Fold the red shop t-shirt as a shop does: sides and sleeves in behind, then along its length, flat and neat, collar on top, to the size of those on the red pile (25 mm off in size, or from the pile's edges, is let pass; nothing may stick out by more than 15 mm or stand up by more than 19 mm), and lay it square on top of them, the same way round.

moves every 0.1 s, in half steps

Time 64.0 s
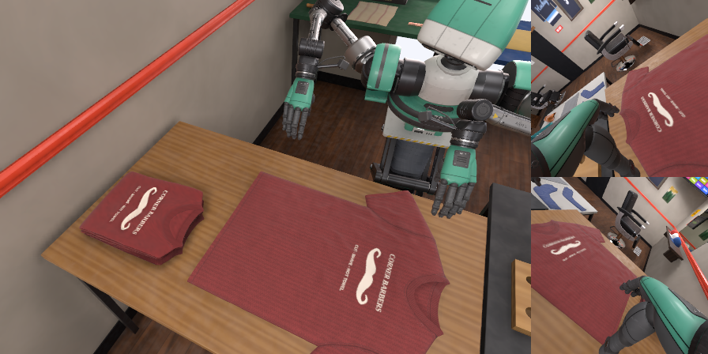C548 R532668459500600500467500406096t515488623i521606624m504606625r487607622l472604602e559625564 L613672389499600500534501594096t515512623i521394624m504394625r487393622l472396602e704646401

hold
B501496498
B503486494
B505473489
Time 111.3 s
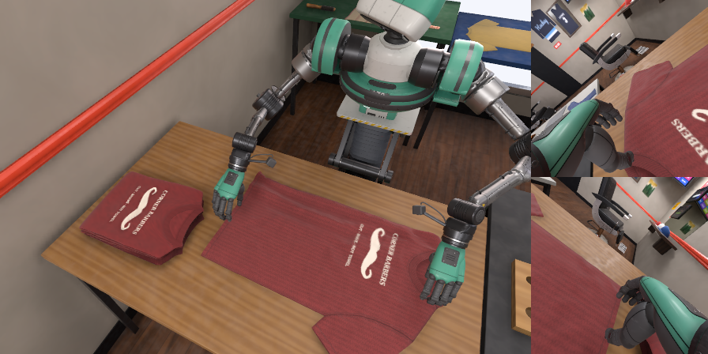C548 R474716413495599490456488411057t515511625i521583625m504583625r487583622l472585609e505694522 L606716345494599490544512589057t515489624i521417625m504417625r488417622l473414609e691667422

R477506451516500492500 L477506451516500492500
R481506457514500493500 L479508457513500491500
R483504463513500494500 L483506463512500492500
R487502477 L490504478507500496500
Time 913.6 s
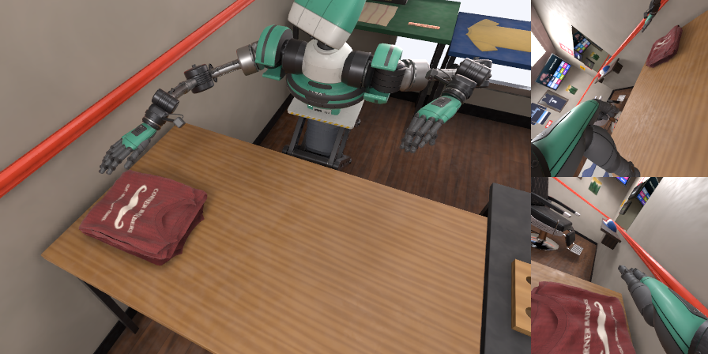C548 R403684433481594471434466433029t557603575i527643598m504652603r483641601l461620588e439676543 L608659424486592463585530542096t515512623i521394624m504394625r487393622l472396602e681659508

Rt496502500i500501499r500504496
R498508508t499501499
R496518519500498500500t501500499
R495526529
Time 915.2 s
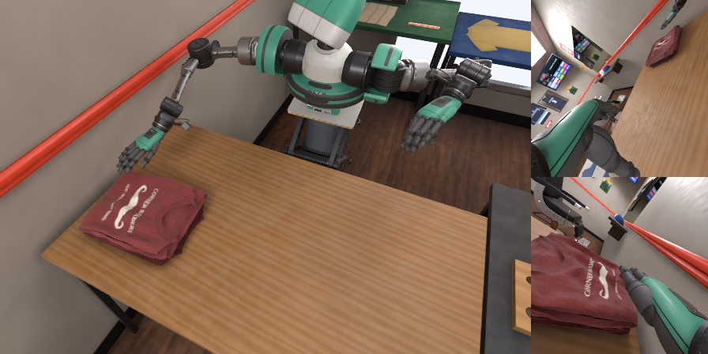C548 R398712462481595474440468427030t555604574i527644597m504653602r483645597l460623585e439666576 L608659424485592463585530542096t515512623i521394624m504394625r487393622l472396602e681659508

R493540543502496499500
R493538540503496501500
R494534538
R497530531503498501500
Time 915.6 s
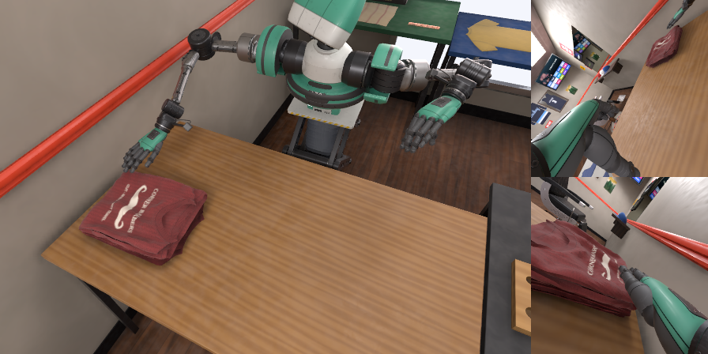C548 R397720471481595475442469425030t555604574i527644597m504653602r483645597l460623585e440659581 L608659424486592463585530542096t515512623i521394624m504394625r487393622l472396602e681659508

R496526527
R497516517
hold
hold
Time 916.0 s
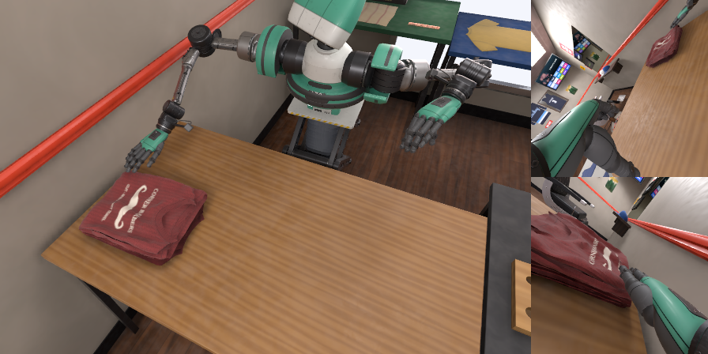C548 R396724475481595476442469424030t555604574i527644597m504653602r483645597l460623585e440657582 L608659424486592463585530542096t515512623i521394624m504394625r487393622l472396602e681659508

R500500500
hold
R501500502500498500500
R499502503500496500500
R497502502500496500500
R495504503500494500500
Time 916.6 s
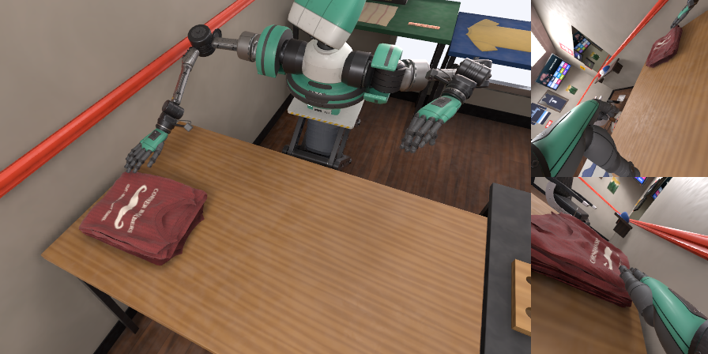C548 R396725475482595475444469423030t555604574i527644597m504653602r483645597l460623585e440657582 L608659424486592463585530542096t515512623i521394624m504394625r487393622l472396602e681659508

R495506503500494500500
R494506506500494500500
R496506505500494500500
R496506505500492500500
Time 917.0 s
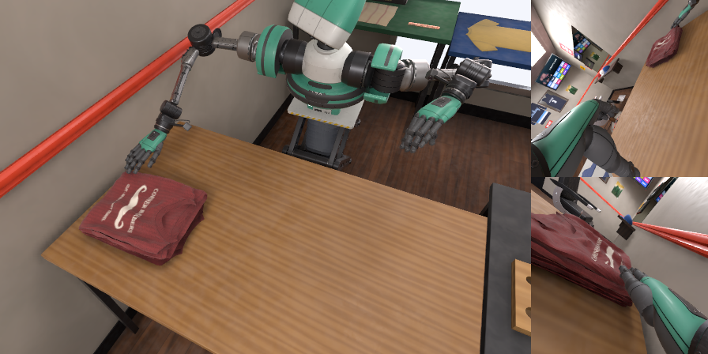C548 R395726476483595474448469420030t555604574i527644597m504653602r483645597l460623585e440657582 L608659424486592463585530542096t515512623i521394624m504394625r487393622l472396602e681659508

R496506505500492500500
R495504503500494500500
R497504502
R498502501500498500500
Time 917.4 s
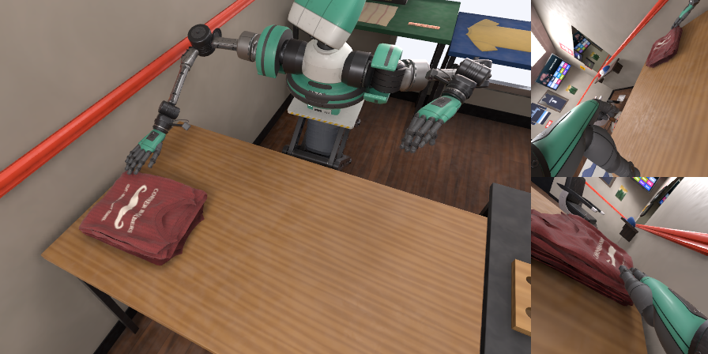C548 R394727476484595474451469418030t555604574i527644597m504653602r483645597l460623585e440657582 L608659424486592463585530542096t515512623i521394624m504394625r487393622l472396602e681659508

hold
hold
hold
R500506500
R502512499
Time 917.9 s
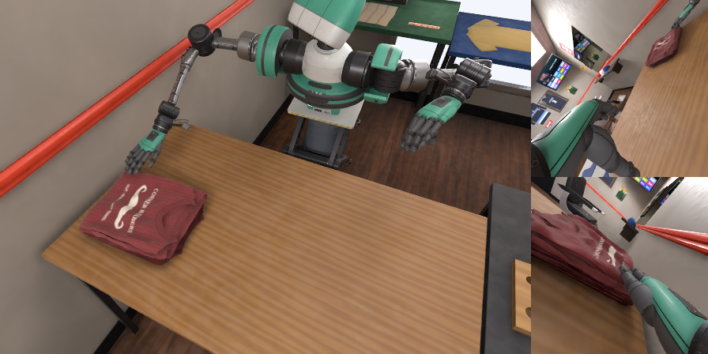C548 R394728476484595474451469418030t555604574i527644597m504653602r483645597l460623585e440657582 L608659424486592463585530542096t515512623i521394624m504394625r487393622l472396602e681659508

R503516501
R501514502
R500514500
R502514499
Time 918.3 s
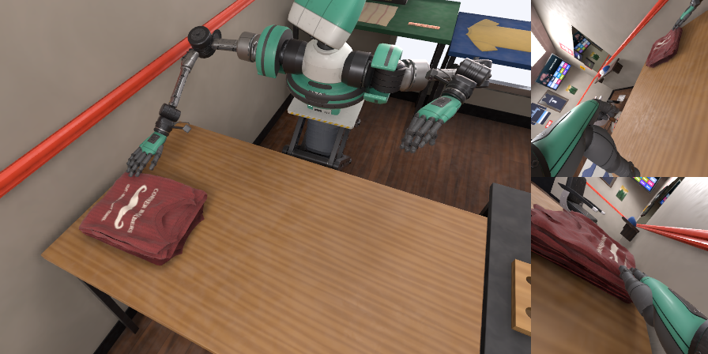C548 R394731476484595474451469418030t555604574i527644597m504653602r483645597l460623585e440659582 L608659424486592463585530542096t515512623i521394624m504394625r487393622l472396602e681659508

R503516501
R501516502
R500514500
R500514500
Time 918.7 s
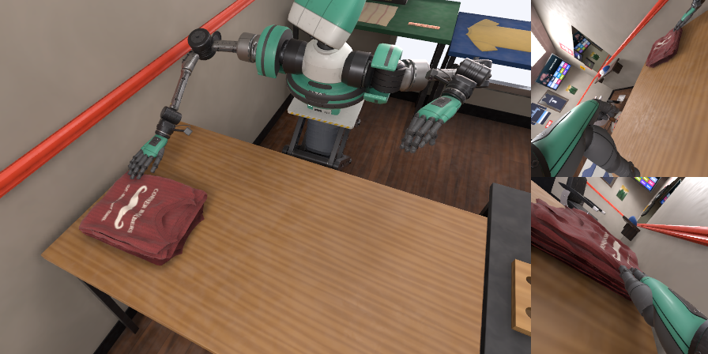C548 R395734476484595474451469418030t555604574i527644597m504653602r483645597l460623585e440661581 L608659424486592463585530542096t515512623i521394624m504394625r487393622l472396602e681659508

R500516500
R503514501
R503510501
R500504500502500499500
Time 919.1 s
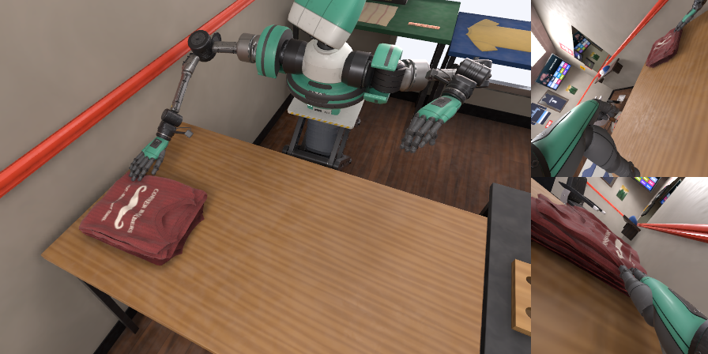C548 R395736476484595473451469418030t555604574i527644596m504654601r483645597l460623585e440662581 L608659424485592463585530542096t515512623i521394624m504394625r487393622l472396602e681659508

R500502500
Ri500499501r499500501
Rm500499501
hold
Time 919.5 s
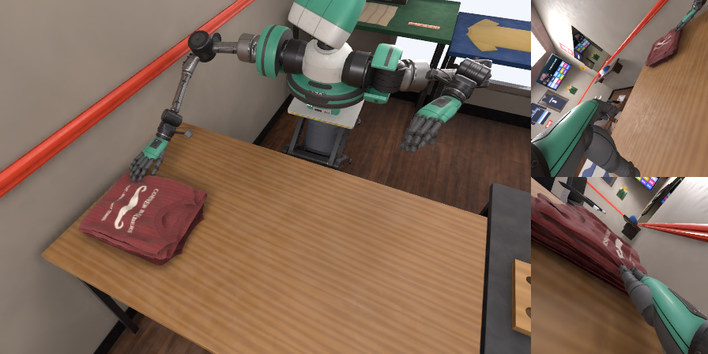C548 R395736476484595474451469418030t555604574i527644596m504654601r482646596l460623585e440662581 L608659424485592463585530542096t515512623i521394624m504394625r487393622l472396602e681659508

Rr499500500
Rr500500499
Ri500499501m500499502
R501488502
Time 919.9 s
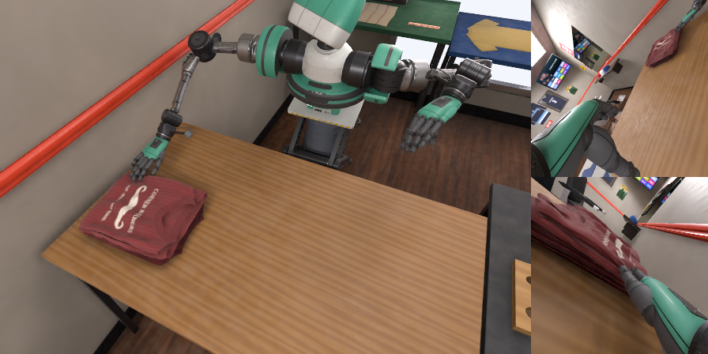C548 R395736476484595474451469418030t555604574i526644596m504654602r482644599l460623585e440662581 L608659424486592463585530542096t515512623i521394624m504394625r487393622l472396602e681659508

R500470500r500501498
R500460500i501499501m500499500r500501498
R502458499i501500500r500502497
R506468498i500501500m500501499
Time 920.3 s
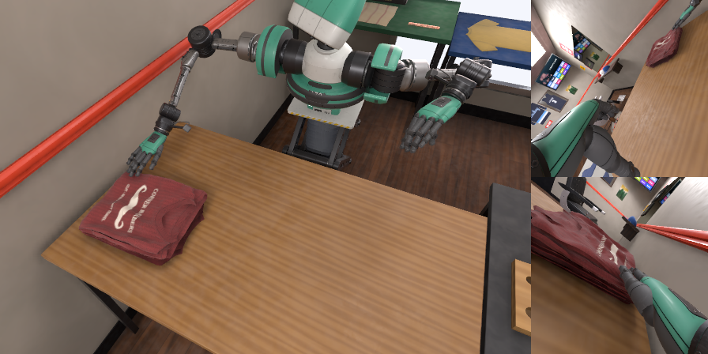C548 R395729476484595474451470418029t555604574i527643597m504653603r483643601l460623585e440658582 L608659424486592463585530542096t515512623i521394624m504394625r487393622l472396602e681659508

R514484496500498500500m500501499r500503497
R528496491500496500500
R544498487499492498500i500501499r500503496
R551498486499492498500i500501498r500502497
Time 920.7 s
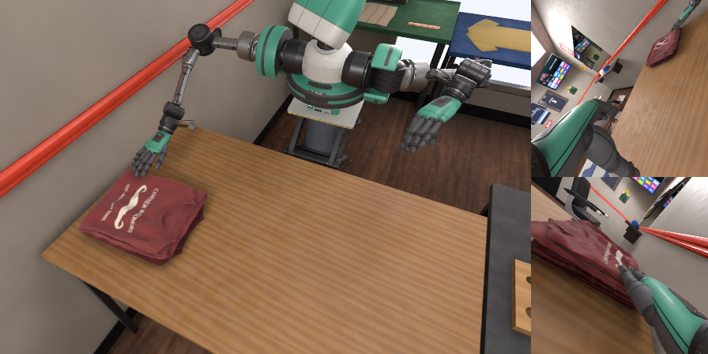C548 R402727474486595473454470416030t555604574i527644596m504653602r482646597l460623585e440656582 L608659424486592463585530542096t515512623i521394624m504394625r487393622l472396602e681659508

R549498487500492500500r500500499
R535500491r500499501
Ri500501498
Ri500501498
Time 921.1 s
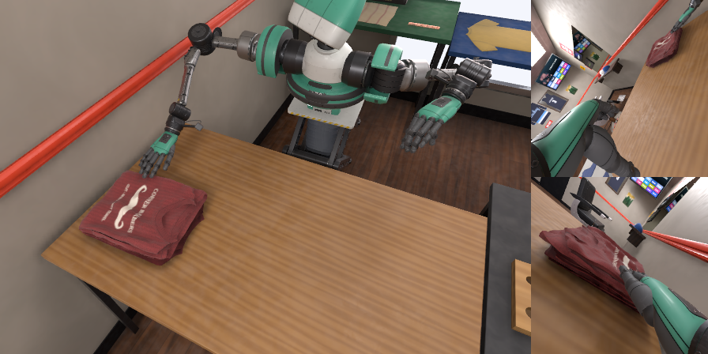C548 R407727473486595473457470415029t556604574i526642600m504653602r482645597l460623585e440656583 L608659424486592463585530542096t515512623i521394624m504394625r487393622l472396602e681659508

R500500500i500502497
Ri500502497
R502502499
R502508499
R500514500
R500516500
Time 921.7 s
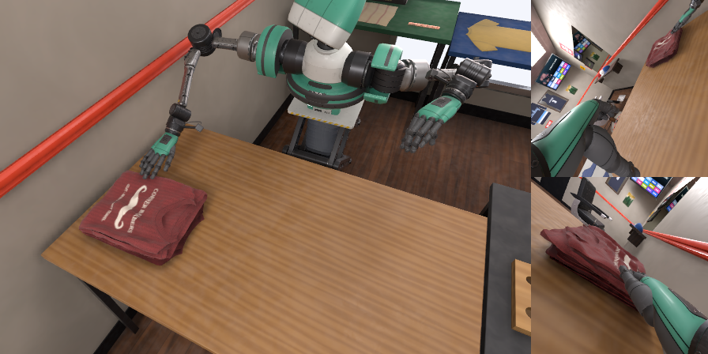C548 R408729473486595473457470415029t556604574i526641600m504653602r482645597l460623585e440657582 L608659424486592463585530542096t515512623i521394624m504394625r487393622l472396602e681659508

R500514500
R500514500
R500514500
R502514499
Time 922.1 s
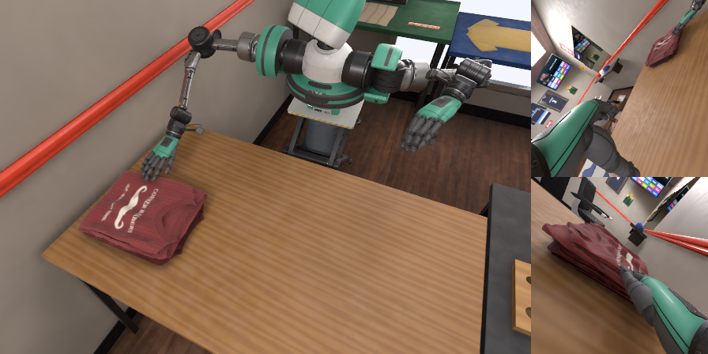C548 R408732473486595473457470415029t556604574i526641600m504653602r482645597l460623585e440659582 L608659424486592463585530542096t515512623i521394624m504394625r487393622l472396602e681659508

R502514499
R500514500
R500514500
R500514500
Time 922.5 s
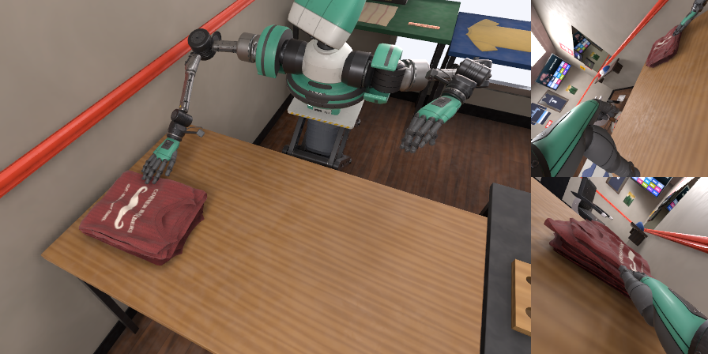C548 R408735472486595473457470415029t556604574i526641600m504653602r482645597l460623585e440661581 L608659424486592463585530542096t515512623i521394624m504394625r487393622l472396602e681659508

R500512500i501503496
R500508500i501503495
Ri501504495
Ri501504494
